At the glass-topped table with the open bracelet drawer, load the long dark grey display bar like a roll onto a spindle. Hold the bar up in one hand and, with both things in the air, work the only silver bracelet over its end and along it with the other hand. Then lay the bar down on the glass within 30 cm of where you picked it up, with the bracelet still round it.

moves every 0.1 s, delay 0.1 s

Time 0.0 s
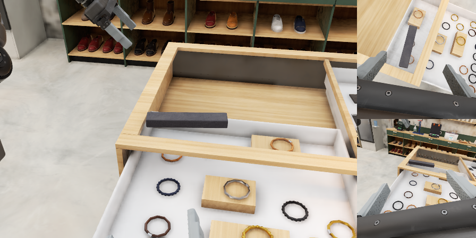C535 R488600330499515599593464506110e426601238 L468589477564576503499504400110e372534510

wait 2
L501502501498499500500
L502504503496498500500
L504507505494497500500
L506510506491496500500
L508514506488495500500
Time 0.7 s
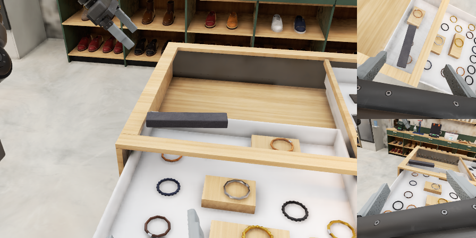C535 R488600330499515599593464506110e426601238 L469591478564577500503497400110e373537512

L510518506486494501500
L512523504485494502500e514534520
L515527502484493503500e519539521
L518532499482493504500e523542519
L521536494481494505500e526544517
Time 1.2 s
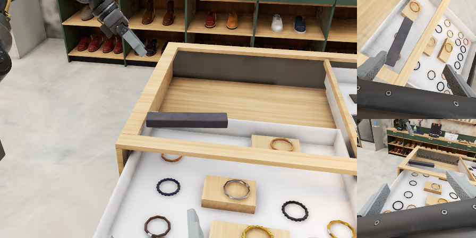C535 R488600330499515599593464506110e426601238 L475601480563577487513473404110e379553522

L522539487481495506500e531546514
L523542480482495508500e538547510
L525544472483496509500e544546505
L527545464485498510500e551543499
L526545457487500511500
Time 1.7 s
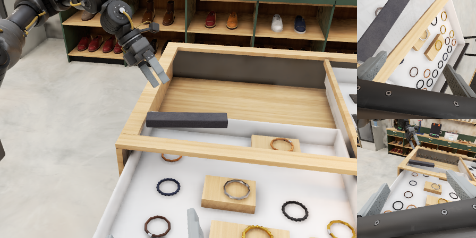C535 R488600330499515599593464506110e426601238 L488625470554576464528444422110e397578528

Re500501500 L524544450490501513500e560534486
L522542446493502513500e563529480
L521536443497503511500e563518474
L516537442500504511500e562513468
L514532445503504510500e562504462
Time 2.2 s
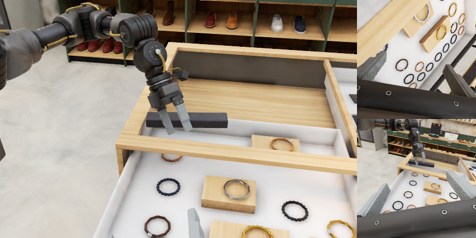C535 R488600330499515599593464506110e426601238 L499646446536580452538440429110e429594519

L512529449507504509500e558497458
L512524455510504507500e555488454
Re500500500 L511520461512504504500e549483452
L513515469514503502500e542478452
L514511477516503500500e537475449
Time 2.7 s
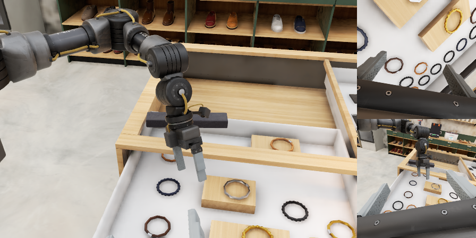C535 R488600330499515599593464506110e426602238 L507661418520591464540459418110e458591497

L516507485517502497500e530471451
L518502491517501495500e524470452
L519497496516500494500e518469455
L521492500516500493500e513471459
L521489503515499492500e509473462
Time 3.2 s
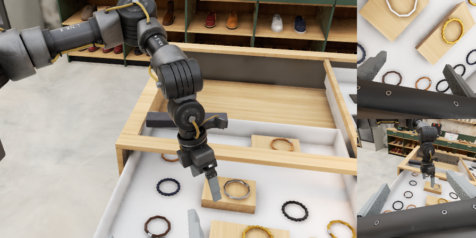C535 R488600330499515599593464506110e426601238 L517663412526596492536482408110e473576471

L520487505513499492500e506475465
L519486505511499493500e503479472
L516486505509499494500e501481476
L513487504507499494500e500485481
L510490503506500495500e500490486
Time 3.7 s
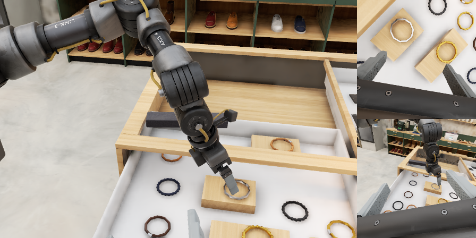C535 R488600330499515599593464506110e426601238 L526657414537592511536496407110e476564455

L506494502504500497500e500494491
L503497501
hold
hold
L501503501500500500460
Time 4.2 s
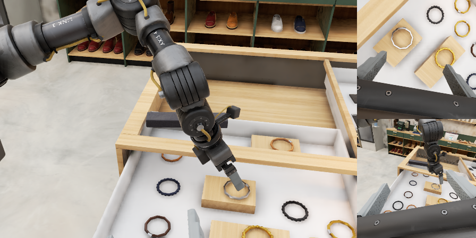C535 R488600330499515599593464506110e426601238 L529654415541590516537500407110e476561450

L503508503500500500460e503512504
L506515506500500500460e504519507
L509522508500500500460e504521507
L512526509500500500460
L513527510500500500462
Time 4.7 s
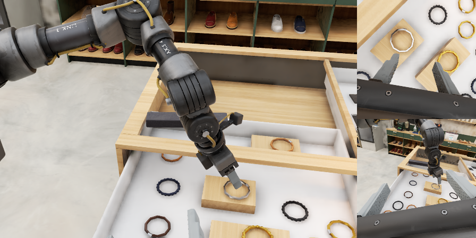C535 R488600330499515599593464506110e426601238 L532661418541590516537500407058e477568452

L512527509
L512528509e503528505
L512528510500501499500e503529505
L512528510
L511525509
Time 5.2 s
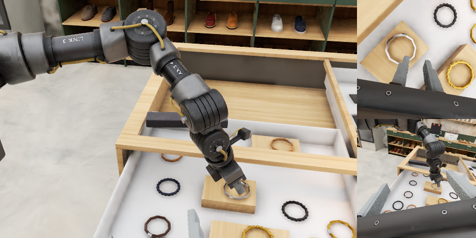C535 R488600330499515599593464506110e426602238 L539676423541590516536500407028e479581453

L510523507
L508519505
L507515503
L505510501
L503506501
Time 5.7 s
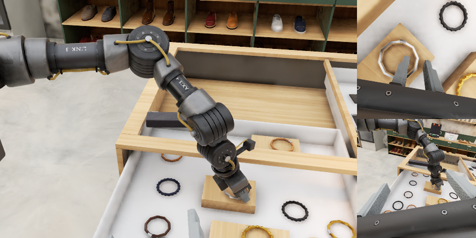C535 R488600330499515599593464506110e426601238 L543686425541590516536500407028e480590452

hold
hold
hold
L500500499500500500488
L500499499500500500472
hold
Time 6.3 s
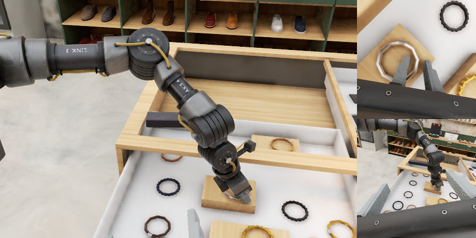C535 R488600330499515599593464506110e426601238 L544687426541590516536500407023e480591451

hold
hold
L500499500
R501502503499502499500 L500496499
R503505507499505498500 L499492497
R505509512498509496500 L498484494499499501500
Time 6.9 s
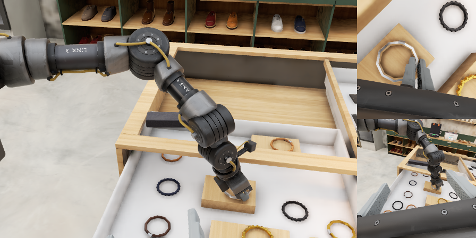C535 R488600330500516599593464506110e426602238 L544687425541590516536500407006e480590451

R507514516496513495497 L497476491498498501500
R508516520495517494500 L496468486496495502500
R509518522495519493496 L494464482493491504500
R510518522495519493500 L492462479489487506500
R510518522495519493500 L491463477487484507500
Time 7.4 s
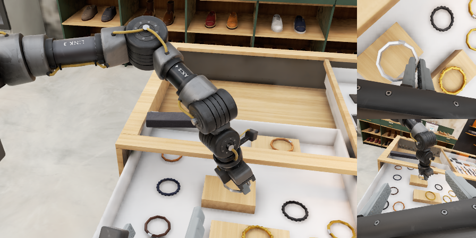C535 R492608339526521594588455486106e424608237 L542673419537592513543495410006e480582451

R510518522495519493500 L490466475485482508500e499481494
R510518522495519493500 L490470473484481509500e499485494
R509518521495519493500 L489475472484481509500
R509518522495519492496 L488479470484481509500
R509517522495518492500 L489481470485481508500
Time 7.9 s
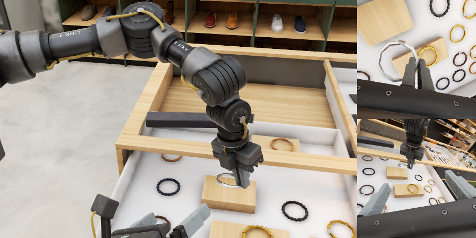C535 R498617351559524577573442463106e428617244 L537656406522597497571482432006e479575449

R508517522495518493500 L489481469485481508500
R508516521495519493500 L489481469484481508500
R508516520495519493500 L490481471485482508500
R506514516495515494500 L492484477488486506500
R503509513497510496500e508509524 L494489484491490504500
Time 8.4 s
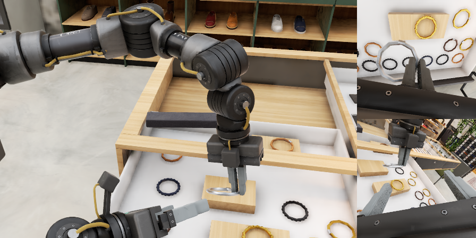C535 R503626362584520551549430448102e433634263 L531646389513596476592479466006e479575449

R502507511498508497500e525469512 L495491486492492504500
R503507510498508497500e538439513 L496491486493493504500
R504509507498509497500e541427525 L496492487493492503500
R505509507497510497500e540424545 L495491486493491503500
R505509508496511496500e534432565 L494489485492490504500
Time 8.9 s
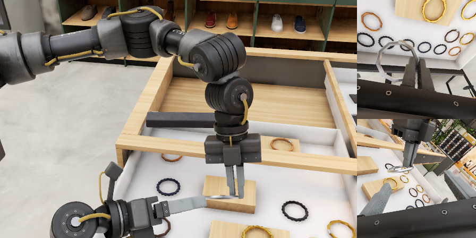C535 R504631368592517536536425444102e447617273 L528641381511593464597483485006e479576451

R505507508497511496500e523446571 L495488485492491504500
R503507507498509497500e511465561 L496492488493493504500
R502503505499506498500e505478541 L498494491495495502500
Re502490519 L499498495498498501500
hold
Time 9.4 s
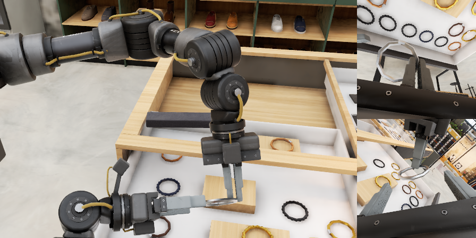C535 R506634371597513521523421444102e457593302 L526637375511588454599488501006e479579453

hold
hold
hold
hold
hold
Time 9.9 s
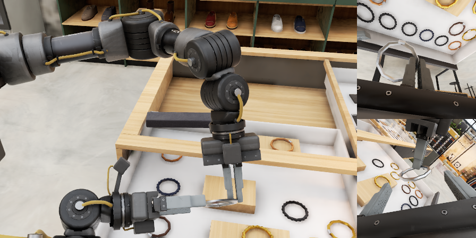C535 R506634371597513520522421443102e457592303 L526636375511588454599488501006e479578453

R499500501
hold
hold
R500500500
hold
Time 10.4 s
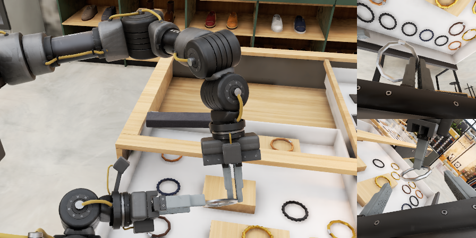C535 R506634372597513520522421443102e457592303 L526636375511588454599488501006e479578453

R500500500500500500495
R504501502
R509502503500500500492
R518504504e494540474
R526505505500500500500e492540475
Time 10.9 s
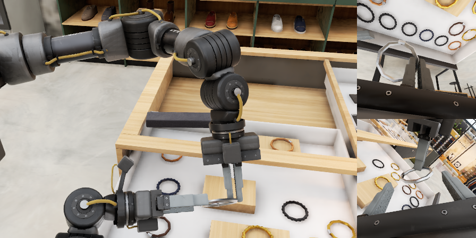C535 R509635373597513520522421443094e456598300 L526636375511588454599488501006e479578453

R528505505e493530484
R525504505e495518492
R518503504e498508497
R511502503500499501497e500502498
R505500501e501500499
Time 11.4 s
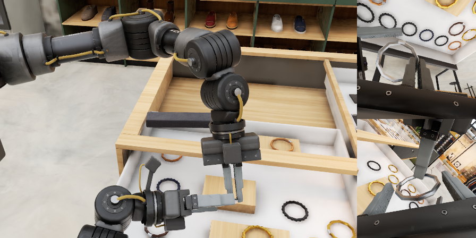C535 R521638375597513519522421443094e454611293 L526636375511588454599488501006e479578453

R501499499500500500500
hold
R500500501500500500460
R500500501500500500460
R500500500500500500460
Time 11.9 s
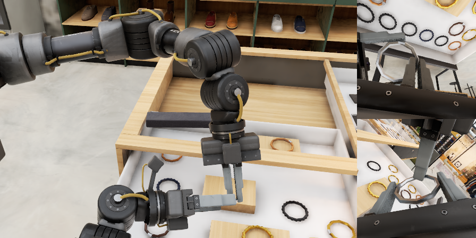C535 R522637375597514519522421443076e454611293 L526637375511588454599488501006e479578453

R499500500500500500490
R499500500500500500490
R499500501500500500490
R500500501
hold
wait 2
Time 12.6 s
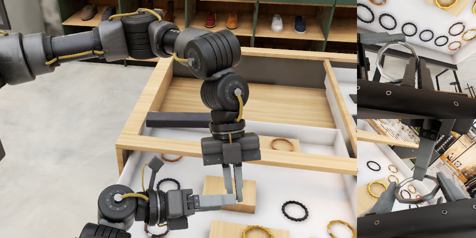C535 R522637375597513519522421443075e454611293 L526636375511588454599488501006e479578453

hold
L499499500500499500520
hold
hold
hold
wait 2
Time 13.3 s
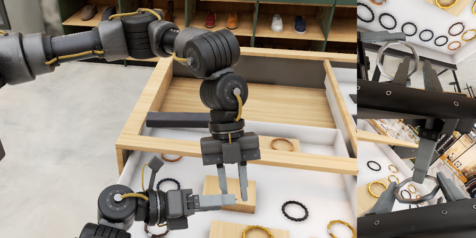C535 R522638375597514519522421443075e454611293 L526636375511588454599488502026e479578453

L500499501
L500495502
L498490506500501500503
L496485511501502499500
R500499500501500501500 L492484519502504498509e494485516
R500498500504501503500e499502498 L488487529504507497500e489480523
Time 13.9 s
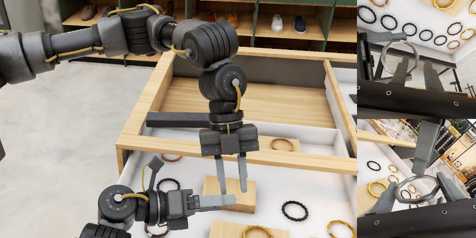C535 R522638375597514519522421443075e454611293 L525632378511589455599487499035e478576455

R500498501510503506500e498507497 L483495538506511495505e488484530
R501496502516506510500e495519498 L479504545509516494500e485487534
R503496503521507514500 L477510551511519492506e482485536
R503495503525508515500 L476512553511520492500
R503495502527509516500 L475512552511520492505
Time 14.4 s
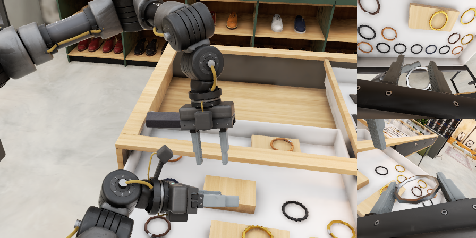C535 R523636376596524516528439426075e451620292 L517632398511593464595479476046e471568471

R503493504527509517500 L476512553511520492500e478495535
R503493504527509517500 L476512554512520492506e475491535
R503492504527510516500 L476511553512520492500e474495534
R503492503527510516500 L476512553512520492505e473501534
R503493503527510517500 L476512553511520492500e469502535
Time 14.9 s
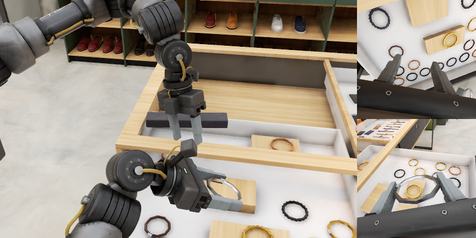C535 R525633378587546519523496403075e440644309 L503638429516597480572474436062e459565491

R503494503522508514500 L480509543509516493500e473500527
R501497502511504507500e499498512 L489504521505508496500e486499513
Re508493491
Re510491485 L502500497
Re510490488
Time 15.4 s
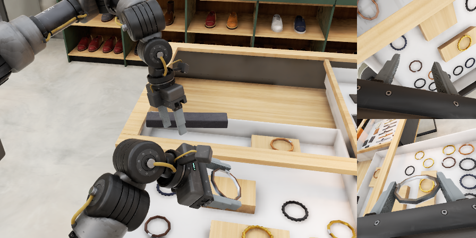C535 R525632379581554524512524404075e436647321 L496642443522597486557476421062e449566502

Re511487488
R499499502500500500500e512485488
Re513482487
Re513480487
Re514477487
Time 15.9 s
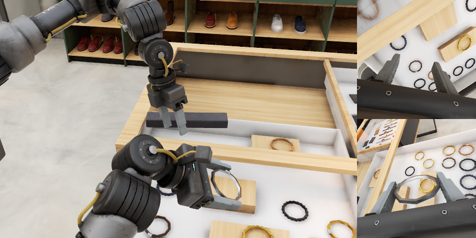C535 R525631379581553524513524404075e443639314 L496642443521597486557476421062e449566502

Re515473485 L499500500
Re515470485
R500499500502500502500e514468486 L498500504501501500506
R501498501511503508500e509479498 L491504521504508497500
R502495503521507514500 L482509541508516493511
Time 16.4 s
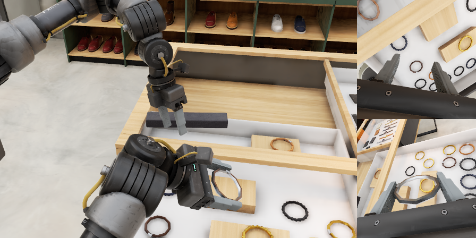C535 R525631379580554525512527404075e450625306 L496642444522597487555477420062e449566502

R502492507526509517500 L476511552511519491500
R501491509527509517500 L476511554511520491506
R502492506527509517500 L477512553512520491500
R503492504526509517500 L478511549511519492500
R503492504525509516500 L479510546511518493500
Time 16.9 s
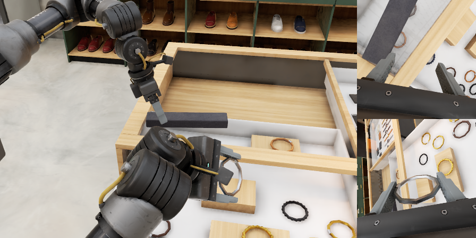C535 R527628382567561541483567428075e450625313 L484648471534594496521488403079e427578519

R502493505523508514500e501497500 L481508541509516493500
R501495504516506510500e503494491 L486506530507512495500
R501496500510503506500e503494490 L491504519505507497500
R501498499505501503500e502497494 L497502508503503498500
hold
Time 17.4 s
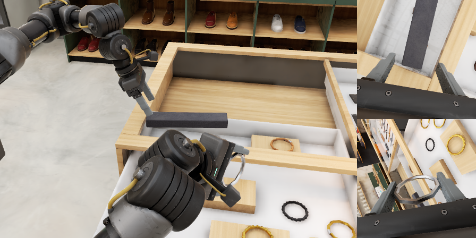C535 R527625384561559553462580454075e451623313 L477651488542591499498500400079e405593528

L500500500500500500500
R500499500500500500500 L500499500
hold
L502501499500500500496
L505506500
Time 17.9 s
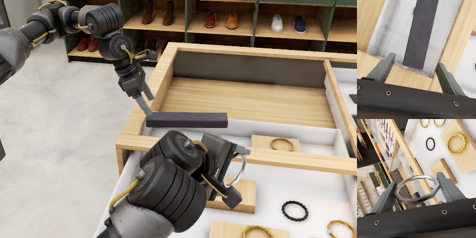C535 R528625384560559554462580455075e451623313 L477651488542591499498500400079e404594528

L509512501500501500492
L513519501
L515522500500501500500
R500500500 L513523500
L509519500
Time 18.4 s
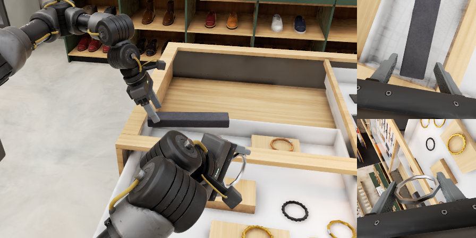C535 R528625384560559554462580455075e451623313 L483660488542591499496500400071e407593527

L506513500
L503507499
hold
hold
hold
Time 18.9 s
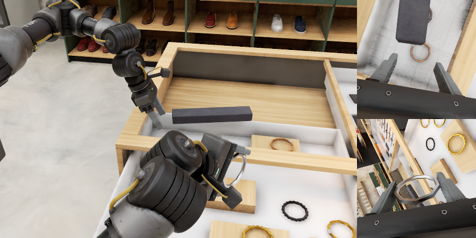C535 R528625384560559554462580455075e451623313 L485665488542591498496500400071e410592527

hold
L500495500
L500490500
L502483500
L505478501500499500506
L515480503500498500500
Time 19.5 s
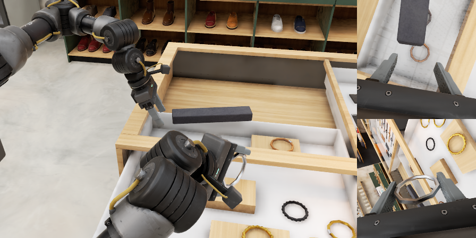C535 R528625384560559554462580455075e451623313 L486661488542591498496500400071e409592527

L526485506500497500500
L536493509500496501500
L540500510500495501500
L533508508500495500500
L523514505500497499493
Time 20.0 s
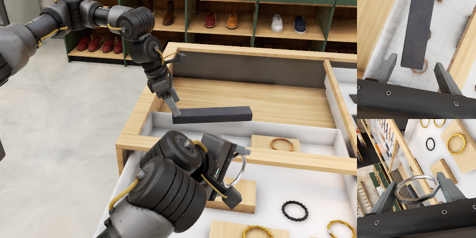C535 R528625384560559554462580455075e451623313 L500655492542591501502499400077e420585523

L511518503
L503520502e504501498
L500516500
L500510500
L499505500
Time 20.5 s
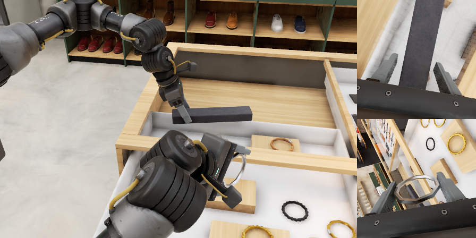C535 R528625384560559554462580455075e451623313 L506664493542591502505499400070e426585521

L499502500
L499500500500499500500
hold
hold
L500500499500500500460
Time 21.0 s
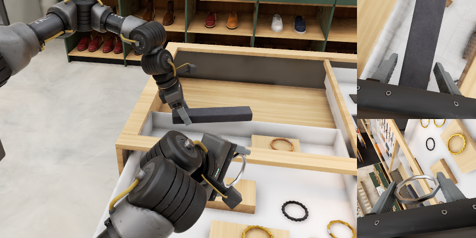C535 R528625384560559554462580455075e451623313 L506665493542591502506499400070e426585521

L500500499500500500460
L500500500500500500460
L500499500500500500460
L500499500500500500490
L500499500500500500490
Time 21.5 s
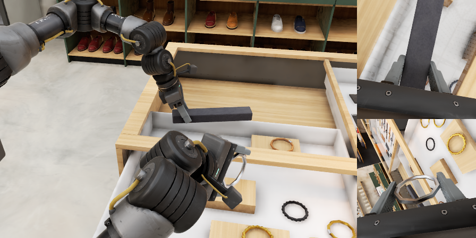C535 R528625384560559554462580455075e451623313 L506665493542591502506499400043e426585521

L499498500501500500490
L499494499501500500490
L499487496500501500500
L499478492499503499500
L497471484500507499500
L495467473500511499500
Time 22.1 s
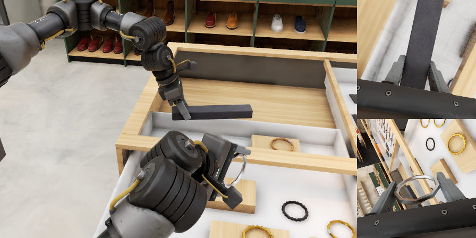C535 R528625384560559554462580455075e451623313 L506660492542591501504499400042e425584521

L493469461500515499500
L490474451500519498500
L489478444499522498500e509486494
L488481440499523498500
L487483438499524498500
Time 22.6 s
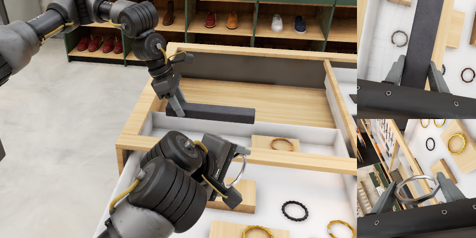C535 R528625384560559554462580455075e451623313 L502647474543590491479500402042e428579519

L486486438499525498500
L487487441499524498500
L488488445499522498500
L490490455498518499500e517487486
L493493468498512499500
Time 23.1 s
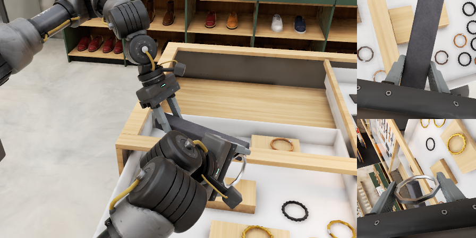C535 R528625384560559554462580455075e451623313 L495639440537588471437501422042e438572512

L495496482499507499500
L498498493
hold
L500499500
hold
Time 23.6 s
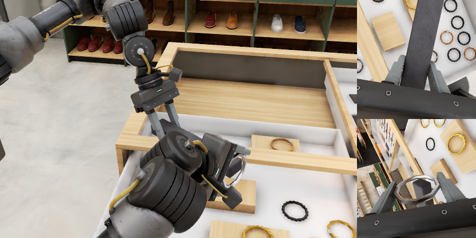C535 R528625384560559554462580455075e451623313 L493637431533588466428500430042e442569509

R500500500
R502503502
R504506505
R508511510501500500500
R511515514
R513518516
